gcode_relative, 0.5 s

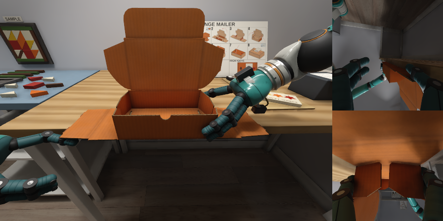R 457 -96 829, 5 79 -61, -100 3 -5, 126, tips 0 -76 145, 12 74 146, -12 76 145. L 349 217 784, 21 -91 -35, 97 22 0, 79, tips 0 48 146, 12 -47 147, -12 -48 147. Base. Head 0 32. Camera 194 0 999, 85 0 -53, 0 -100 0

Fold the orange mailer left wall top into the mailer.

T1 G91 G1 X0.2 Y0.4 Z-4.0 A0.0 B0.0 C0.0 S118.7
T1 M100 (thumb) 0.0 2.2 0.2
T1 M100 (index) 0.0 -3.0 0.3
T1 M100 (middle) 0.0 -0.9 0.1
T2 G91 G1 X12.7 Y0.4 Z60.0 A8.7 B-8.5 C-7.2 S31.1
T2 M100 (thumb) 0.0 -14.0 -2.8
T2 M100 (index) 0.0 10.4 -1.5
T2 M100 (middle) 0.0 10.9 -1.5
